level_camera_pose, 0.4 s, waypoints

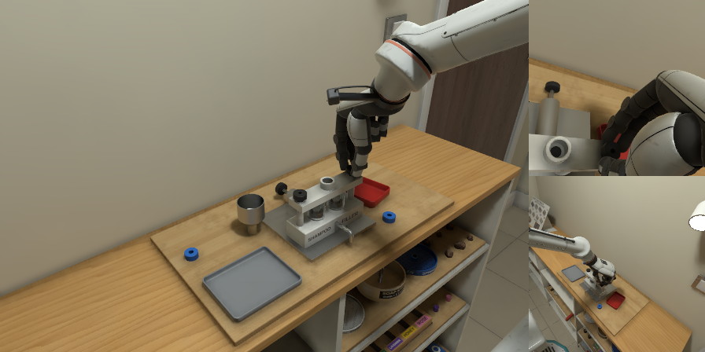R 168 429 737, 1 100 0, -17 0 99, 16, tips 22 46 176, 34 84 178, 8 84 177, -15 61 79, -31 59 73. Base. Camera 577, -2 52 85, 100 4 0
R542607434501600500483500599016t500500500i500500500m500500500r500500500l500500500 B500500500

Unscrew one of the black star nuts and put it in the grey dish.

R542607434501600500455500590001t499517495i499490497m500492497r500501500l501500500
